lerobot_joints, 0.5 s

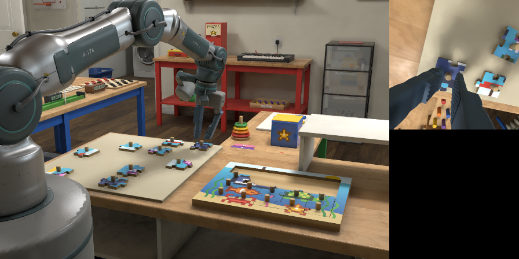R joints 0 68 45 9 68 -14, 779 31 50, -3 14 -99, -18 97 15, 19. Torso joints 175. Base. Camera -434 -660 461, 83 49 -27, 50 -86 0
{"j1.pos": 0.4, "j2.pos": 68.5, "j3.pos": 45.1, "j4.pos": 8.9, "j5.pos": 68.1, "j6.pos": -14.1, "grip.pos": 21, "t1.pos": 174.7, "forward.pos": 0.0, "left.pos": 0.0, "turn_left.pos": 0.0}

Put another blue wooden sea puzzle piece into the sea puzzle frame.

{"j1.pos": 0.4, "j2.pos": 70.0, "j3.pos": 45.4, "j4.pos": 9.0, "j5.pos": 66.3, "j6.pos": -14.4, "grip.pos": 21, "t1.pos": 174.7, "forward.pos": 0.2, "left.pos": 0.2, "turn_left.pos": 0.0}
